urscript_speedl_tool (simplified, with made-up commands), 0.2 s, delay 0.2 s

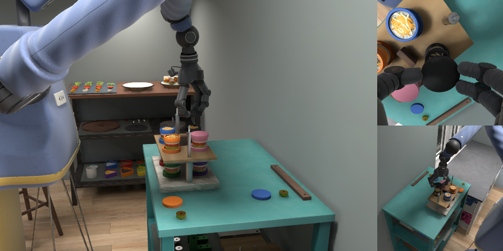R 16 322 1289, 8 100 5, 55 -8 83, 49, tips 0 -37 161, 15 34 161, -15 35 161. Base. Camera 530, 0 27 96, 100 0 0

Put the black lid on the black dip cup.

speedl(in_tool([0.004, -0.002, 0.022, -0.03, 0.04, 0.01]), a=5)
rq_move(198)
set_thumb([0.000, 0.000, 0.000])
set_index([0.000, 0.000, 0.000])
set_middle([0.000, 0.000, 0.000])
set_base([0.000, 0.000, 0.00])
